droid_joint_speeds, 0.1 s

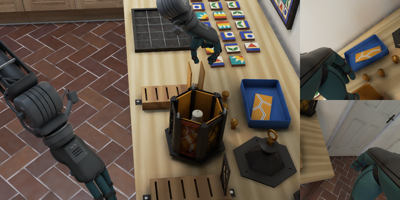R joints -45 15 0 119 13 -35 -4, 265 -260 1005, 1 0 -100, 98 17 1, 96, tips 15 -12 123, 21 106 124, 4 106 125, -13 107 122. L joints -63 14 -14 116 126 54 -74, 84 288 971, 0 0 -100, -59 -81 0, 27, tips 15 -25 124, 24 -67 126, 6 -67 125, -10 -41 66. Torso joints 700. Base. Camera 733 -499 1752, -55 47 -69, 65 76 0

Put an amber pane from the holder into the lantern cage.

[0.00, 0.00, 0.00, 0.00, 0.00, 0.00, 0.00, 0.00, 0.000, 0.000, 0.000, 0.000, 0.000, 0.000, 0.000, 0.000, 0.000, 0.000, 0.000, 0.000, 0.22, -0.05, -0.02, -0.35, -0.05, -0.10, 0.12, 0.79, 0.000, 0.000, 0.000, 0.003, 0.026, 0.000, 0.000, 0.028, 0.000, 0.000, 0.000, 0.000, 0.000, 0.000, 0.000, 0.00]
